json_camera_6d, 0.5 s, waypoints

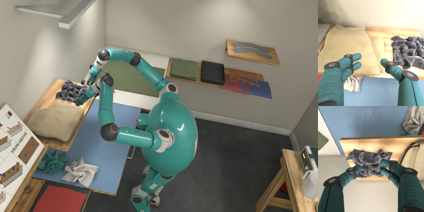R -438 -154 1769, -48 63 61, -12 64 -76, 44, tips 0 -31 145, 12 30 147, -12 30 147. L -469 -40 1599, -80 40 45, 13 -63 77, 44, tips 0 31 145, 12 -30 146, -12 -30 147. Base. Camera 2351, 13 -75 -64
{"right": {"position": [-0.438, -0.154, 1.769], "rotation": [0.869, 0.439, 0.227, -0.125, 0.640, -0.758], "gripper": 0.044, "thumb": [0.000, -0.031, 0.145], "index": [0.012, 0.030, 0.147], "middle": [-0.012, 0.030, 0.147]}, "left": {"position": [-0.469, -0.040, 1.599], "rotation": [-0.589, -0.672, -0.450, 0.127, -0.626, 0.769], "gripper": 0.044, "thumb": [0.000, 0.031, 0.145], "index": [0.012, -0.030, 0.146], "middle": [-0.012, -0.030, 0.147]}, "base": [0.000, 0.000, 0.000]}

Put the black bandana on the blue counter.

{"right": {"position": [-0.437, -0.154, 1.769], "rotation": [0.869, 0.439, 0.228, -0.125, 0.640, -0.759], "gripper": 0.044, "thumb": [0.000, -0.031, 0.145], "index": [0.012, 0.030, 0.147], "middle": [-0.012, 0.030, 0.147]}, "left": {"position": [-0.468, -0.040, 1.599], "rotation": [-0.588, -0.672, -0.450, 0.127, -0.626, 0.769], "gripper": 0.044, "thumb": [0.000, 0.031, 0.145], "index": [0.012, -0.030, 0.146], "middle": [-0.012, -0.030, 0.146]}, "base": [-0.002, -0.067, 0.008]}
